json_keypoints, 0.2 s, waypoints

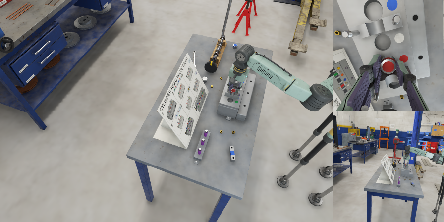R 662 341 131, 0 0 -100, -100 0 0, 29. Base. Camera 407 1252 1107, 38 -47 -80, -80 -60 -3
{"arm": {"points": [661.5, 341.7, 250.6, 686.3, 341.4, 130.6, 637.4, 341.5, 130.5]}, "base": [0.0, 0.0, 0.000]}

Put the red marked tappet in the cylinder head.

{"arm": {"points": [661.5, 341.7, 242.7, 681.6, 341.4, 122.8, 642.3, 341.5, 122.6]}}
